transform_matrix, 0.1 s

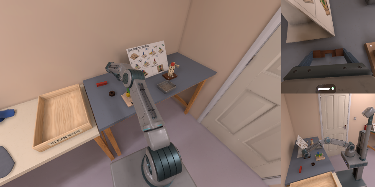R 761 -71 18, 6 -57 -82, -100 -10 0, 95. Base. Camera -2 119 635, 65 -27 -71, -39 -92 0
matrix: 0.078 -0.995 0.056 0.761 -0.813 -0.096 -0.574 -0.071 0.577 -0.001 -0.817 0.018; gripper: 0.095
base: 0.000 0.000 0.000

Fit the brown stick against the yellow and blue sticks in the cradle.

matrix: 0.077 -0.995 0.057 0.761 -0.814 -0.096 -0.573 -0.071 0.576 -0.002 -0.817 0.022; gripper: 0.085
